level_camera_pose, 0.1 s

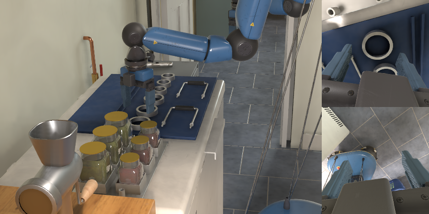R 319 592 2131, 0 100 0, 62 0 79, 94. L -97 595 1399, -1 100 -2, -79 0 62, 84. Base. Camera 677, -2 40 92, 100 5 0
R580648783500600500562500579094 L476649600499600498421500562084 B500500500

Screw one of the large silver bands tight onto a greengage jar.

L475650601500600500416500555084
